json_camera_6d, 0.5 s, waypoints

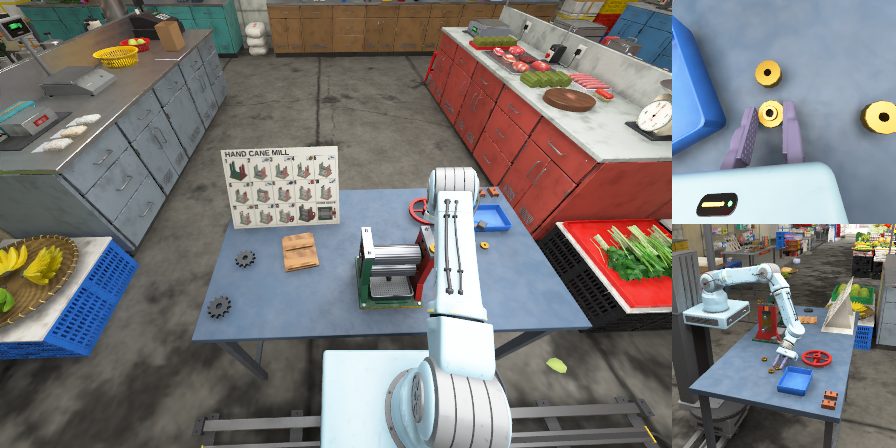R 503 74 942, 76 58 30, -30 72 -63, 29. Base. Head 0 49. Camera 779, 0 -65 -76
{"arm": {"position": [0.503, 0.074, 0.942], "rotation": [0.577, -0.387, -0.719, -0.300, 0.719, -0.627], "gripper": 0.029}, "base": [0.000, 0.000, 0.000], "head": [-0.002, 0.860]}

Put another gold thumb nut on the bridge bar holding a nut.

{"arm": {"position": [0.504, 0.050, 0.914], "rotation": [0.576, -0.386, -0.720, -0.300, 0.720, -0.626], "gripper": 0.019}, "base": [0.000, 0.000, 0.000], "head": [-0.003, 0.860]}
